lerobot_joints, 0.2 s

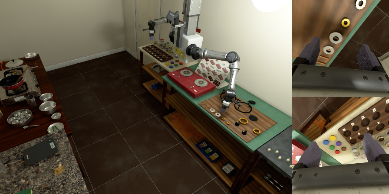R joints 69 124 -63 132 105 -88 28, 199 -529 1137, 0 0 -100, -29 -96 0, 94. L joints 61 121 -113 86 116 -46 67, 20 772 913, 0 0 -100, 89 46 0, 84. Torso joints 373. Base. Camera 1208 1758 2165, -29 -72 -63, -92 38 -1
{"right_j1.pos": 68.6, "right_j2.pos": 123.7, "right_j3.pos": -63.2, "right_j4.pos": 132.0, "right_j5.pos": 104.5, "right_j6.pos": -88.4, "right_j7.pos": 27.8, "right_grip.pos": 100, "left_j1.pos": 60.8, "left_j2.pos": 121.5, "left_j3.pos": -112.7, "left_j4.pos": 85.7, "left_j5.pos": 115.8, "left_j6.pos": -45.7, "left_j7.pos": 67.3, "left_grip.pos": 90, "t1.pos": 372.7, "forward.pos": 0.0, "left.pos": 0.0, "turn_left.pos": 0.0}

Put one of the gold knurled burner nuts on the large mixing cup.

{"right_j1.pos": 68.6, "right_j2.pos": 123.7, "right_j3.pos": -63.1, "right_j4.pos": 131.8, "right_j5.pos": 104.5, "right_j6.pos": -88.5, "right_j7.pos": 27.6, "right_grip.pos": 100, "left_j1.pos": 60.8, "left_j2.pos": 121.5, "left_j3.pos": -112.7, "left_j4.pos": 85.9, "left_j5.pos": 115.7, "left_j6.pos": -45.6, "left_j7.pos": 67.5, "left_grip.pos": 90, "t1.pos": 372.7, "forward.pos": -6.1, "left.pos": 37.2, "turn_left.pos": -0.6}
